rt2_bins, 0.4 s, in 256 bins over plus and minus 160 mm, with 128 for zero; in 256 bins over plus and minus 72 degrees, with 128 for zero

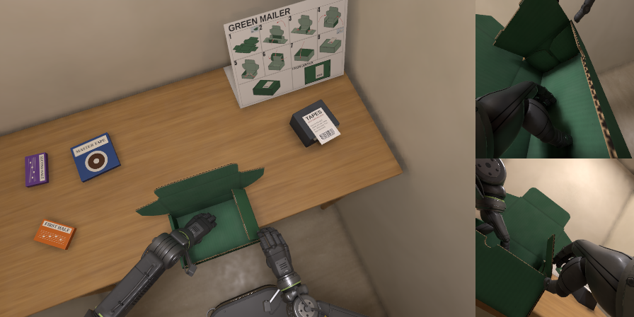R 397 -113 893, 74 11 -66, 67 -5 74, 30, tips 13 23 103, 16 66 105, 4 66 104, -11 68 102, -23 69 92. L 485 38 814, 0 0 -100, -43 90 -1, 62, tips 12 0 105, 16 -74 105, 3 -76 105, -11 -79 102, -23 -80 90. Base. Camera 354 -27 1788, 32 -11 -94, -35 -94 0

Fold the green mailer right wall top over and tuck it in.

0 132 132 128 125 122 130 116 128 128 128 128 128 128 128 128 128 128 128 128 128 128 128 128 128 128 128 128 128 48 128 128 128 128 128 128 128 128 128 128 128 128 128 128 128 128 128 128
